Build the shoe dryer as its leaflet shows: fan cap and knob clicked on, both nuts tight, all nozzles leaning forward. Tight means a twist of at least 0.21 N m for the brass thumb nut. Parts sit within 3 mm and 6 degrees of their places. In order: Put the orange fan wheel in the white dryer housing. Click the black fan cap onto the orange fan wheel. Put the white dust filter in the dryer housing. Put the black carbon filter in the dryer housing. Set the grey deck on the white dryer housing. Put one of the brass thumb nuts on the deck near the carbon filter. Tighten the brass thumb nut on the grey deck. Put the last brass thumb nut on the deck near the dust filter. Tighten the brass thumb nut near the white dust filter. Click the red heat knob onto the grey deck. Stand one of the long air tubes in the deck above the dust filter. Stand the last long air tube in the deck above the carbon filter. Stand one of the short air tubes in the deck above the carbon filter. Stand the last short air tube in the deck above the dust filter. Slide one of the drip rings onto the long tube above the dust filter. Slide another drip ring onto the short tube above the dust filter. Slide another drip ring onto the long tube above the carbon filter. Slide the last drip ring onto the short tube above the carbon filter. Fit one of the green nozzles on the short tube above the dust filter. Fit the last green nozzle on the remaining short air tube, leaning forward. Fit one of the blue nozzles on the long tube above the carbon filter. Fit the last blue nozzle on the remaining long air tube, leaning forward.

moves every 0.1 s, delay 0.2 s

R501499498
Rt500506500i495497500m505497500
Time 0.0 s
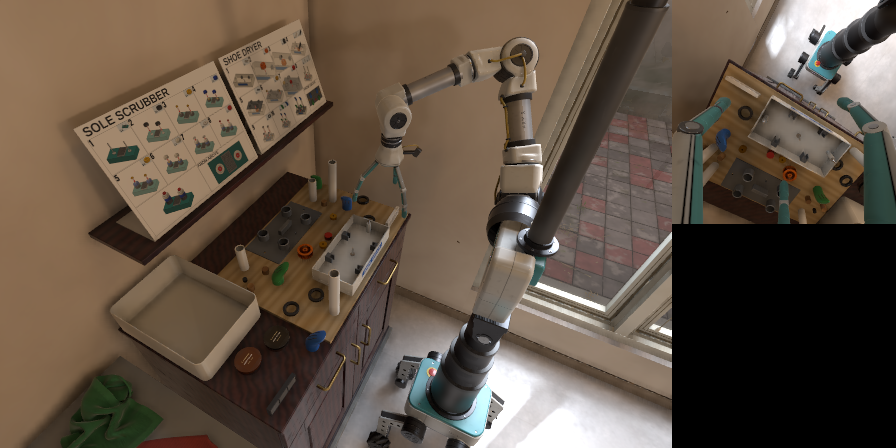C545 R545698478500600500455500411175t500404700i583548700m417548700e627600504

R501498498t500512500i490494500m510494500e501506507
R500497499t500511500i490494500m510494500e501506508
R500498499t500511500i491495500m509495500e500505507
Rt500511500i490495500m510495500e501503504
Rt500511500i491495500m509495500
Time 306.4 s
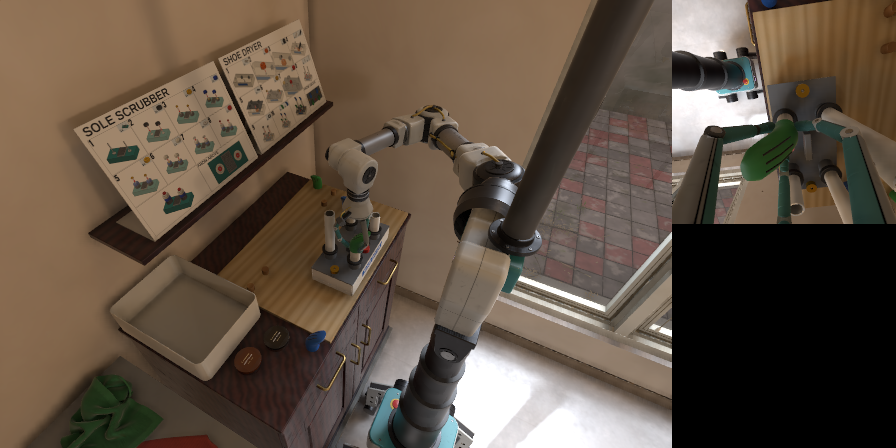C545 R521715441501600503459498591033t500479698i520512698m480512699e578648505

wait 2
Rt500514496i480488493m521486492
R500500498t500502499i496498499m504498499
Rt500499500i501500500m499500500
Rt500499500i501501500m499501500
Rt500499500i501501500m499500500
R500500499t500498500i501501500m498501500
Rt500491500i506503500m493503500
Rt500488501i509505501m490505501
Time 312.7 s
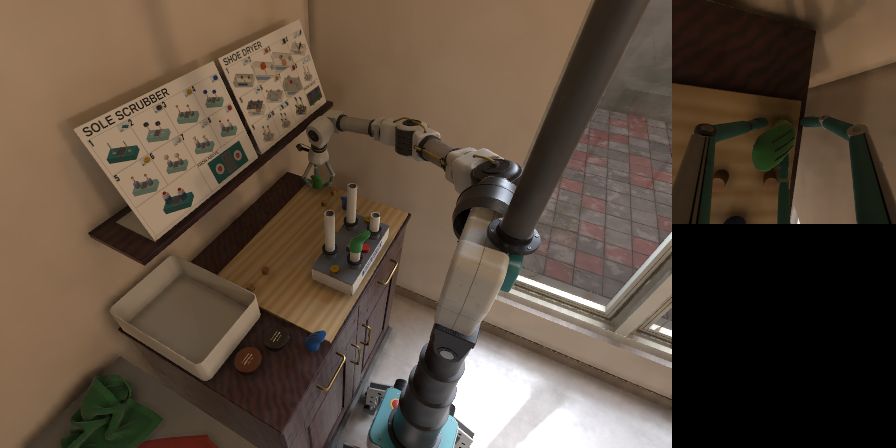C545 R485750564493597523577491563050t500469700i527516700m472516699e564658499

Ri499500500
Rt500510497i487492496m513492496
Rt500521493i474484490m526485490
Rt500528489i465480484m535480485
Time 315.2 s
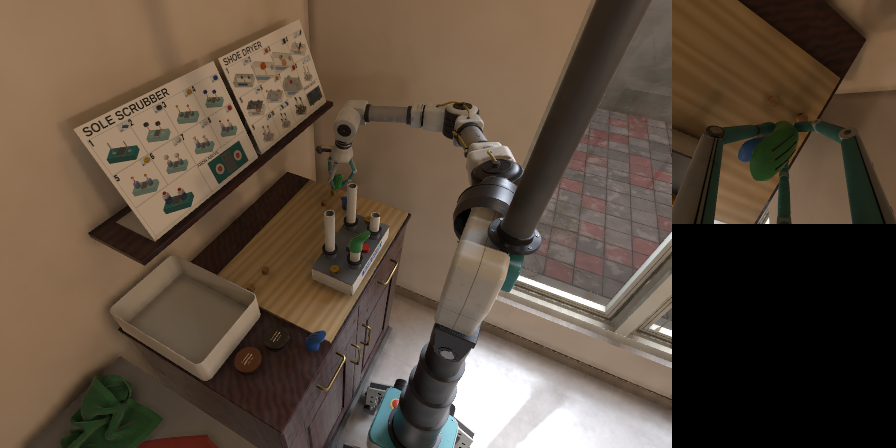C545 R507728535487598516542490590033t500479698i519513699m479513699e602647507

R538473447498477499500i467479485m535479485
R537473447498476499500
R537474447498476499500
R537474447498476499500
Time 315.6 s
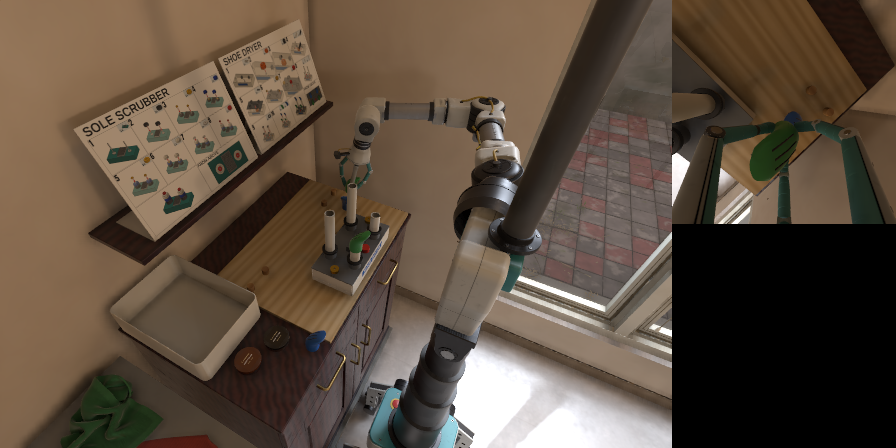C545 R521719516484598511514491599033t500479698i519512699m479513699e619642505

R536474446498476500500
R534475445498476500500
R527478445499477500500
R519482447499478499500
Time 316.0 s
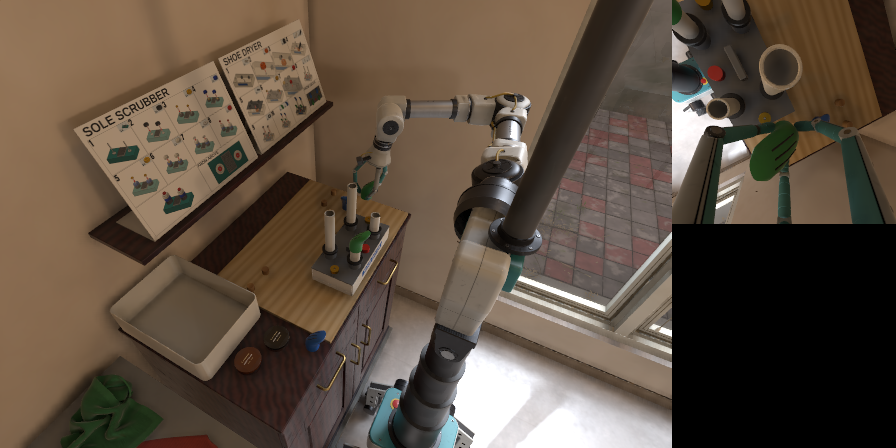C545 R534710497482598505484492598033t500479698i520512699m479513699e634636501

R508490453499482499500
R500496462499486499500
R497503475500491499500
R498506486500495499500t500524492i466480484m534478484
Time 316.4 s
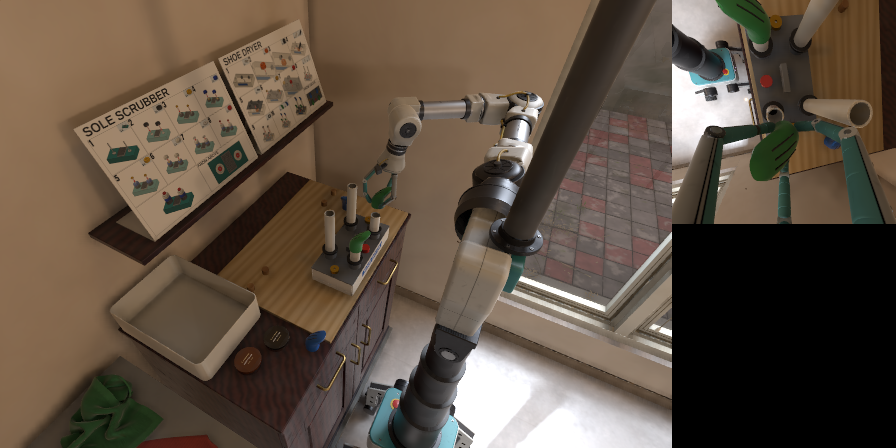C545 R540705479482598500460493591033t500479698i520512699m479513699e640634498

R499505494
R500503497
hold
hold
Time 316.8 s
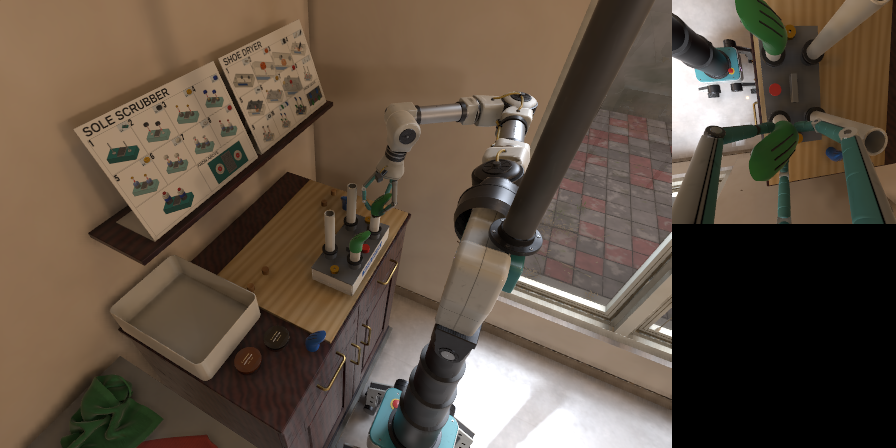C545 R539707474483598499454493589033t500479698i519512699m479513699e637635499

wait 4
R500499498
hold
hold
R500500498500501500500
R499502498501503499500
R499503498502504499500
